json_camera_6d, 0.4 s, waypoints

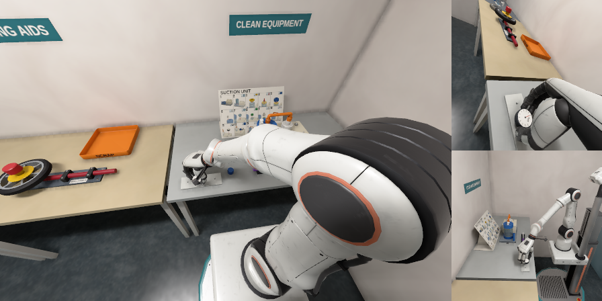R -143 140 754, 1 68 73, -81 -43 41, 41, tips 21 34 176, 34 97 178, 8 96 177, -14 58 81, -31 59 74. Base. Camera 691, 0 -68 -74
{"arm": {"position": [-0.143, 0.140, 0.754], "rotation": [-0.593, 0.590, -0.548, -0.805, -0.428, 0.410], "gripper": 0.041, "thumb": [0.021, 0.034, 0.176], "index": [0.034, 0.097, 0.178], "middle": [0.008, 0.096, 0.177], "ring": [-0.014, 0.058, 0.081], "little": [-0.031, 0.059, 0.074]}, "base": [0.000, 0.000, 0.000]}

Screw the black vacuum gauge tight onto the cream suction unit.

{"arm": {"position": [-0.143, 0.140, 0.755], "rotation": [-0.676, 0.546, -0.495, -0.737, -0.496, 0.459], "gripper": 0.026, "thumb": [0.024, 0.064, 0.167], "index": [0.032, 0.080, 0.174], "middle": [0.008, 0.084, 0.173], "ring": [-0.014, 0.060, 0.079], "little": [-0.030, 0.059, 0.072]}, "base": [0.000, 0.000, 0.000]}
